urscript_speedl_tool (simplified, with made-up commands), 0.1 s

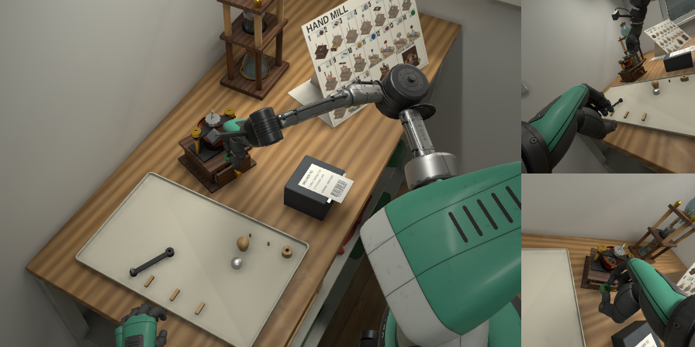R -76 986 842, -16 99 -5, -34 -1 94, 8, tips 18 31 107, 18 61 109, 6 45 63, -10 43 56, -22 42 50. L -201 1036 453, 13 83 54, 20 51 -84, 16, tips 15 -32 124, 21 -62 125, 4 -62 125, -13 -63 122, -28 -65 109. Base. Camera 2004, -1 78 63, 100 1 0

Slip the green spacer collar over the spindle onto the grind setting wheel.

right: speedl(in_tool([0.011, 0.209, -0.113, 0.04, -0.03, -0.35]), a=5)
right: rq_move(255)
right: set_thumb([0.000, 0.000, 0.000])
right: set_index([0.000, 0.000, 0.000])
right: set_middle([0.000, 0.000, 0.000])
right: set_ring([0.000, 0.000, 0.000])
right: set_little([0.000, 0.000, 0.000])
left: speedl(in_tool([0.000, 0.000, 0.000, 0.00, 0.00, 0.00]), a=5)
left: rq_move(213)
left: set_thumb([0.000, 0.000, 0.000])
left: set_index([0.000, 0.000, 0.000])
left: set_middle([0.000, 0.000, 0.000])
left: set_ring([0.000, 0.000, 0.000])
left: set_little([0.000, 0.000, 0.000])
set_base([0.000, 0.000, 0.00])
